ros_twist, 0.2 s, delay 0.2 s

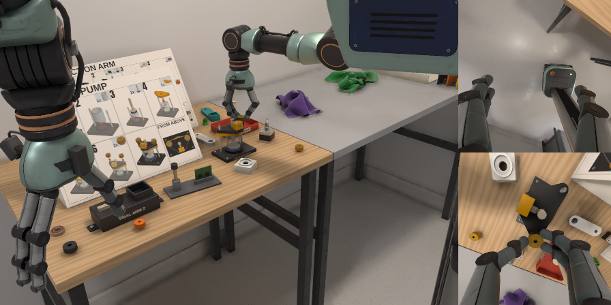R 533 -445 115, 0 0 -100, 100 9 0, 17, tips 0 -18 145, 12 17 147, -12 16 146. L 376 356 265, 0 0 -100, 0 -100 0, 126, tips 0 75 145, 12 -74 147, -12 -74 147. Base. Camera 4 639 586, 42 -79 -45, -89 -45 -5

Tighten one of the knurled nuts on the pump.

right_twist: {linear: {x: 0.001, y: 0.003, z: 0.000}, angular: {x: 0.02, y: -0.03, z: -1.89}}
right_gripper: {position: 0.002}
right_thumb: {thumb_x: 0.000, thumb_y: 0.000, thumb_z: 0.000}
right_index: {index_x: 0.000, index_y: 0.000, index_z: 0.000}
right_middle: {middle_x: 0.000, middle_y: 0.000, middle_z: 0.000}
left_twist: {linear: {x: 0.000, y: 0.000, z: 0.000}, angular: {x: 0.00, y: 0.00, z: 0.00}}
left_gripper: {position: 0.126}
left_thumb: {thumb_x: 0.000, thumb_y: 0.000, thumb_z: 0.000}
left_index: {index_x: 0.000, index_y: 0.000, index_z: 0.000}
left_middle: {middle_x: 0.000, middle_y: 0.000, middle_z: 0.000}
cmd_vel: {linear: {x: 0.000, y: 0.000}, angular: {z: 0.00}}
